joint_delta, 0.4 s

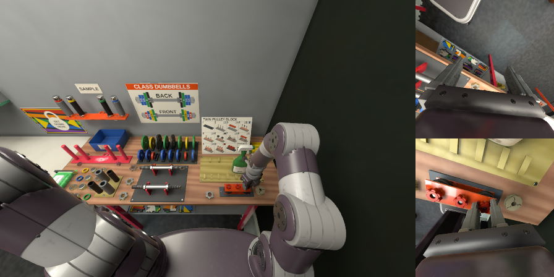R joints 5 17 38 106 -1 19 149, 378 -217 824, 0 0 -100, 44 -90 1, 27. L joints 64 0 27 131 0 23 -39, 166 402 903, 0 -1 -100, -42 91 0, 94. Torso joints 655. Base. Camera 23 1 1535, 71 0 -70, 0 -100 0

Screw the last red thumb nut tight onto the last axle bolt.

R501499501501508496534513 B500500500
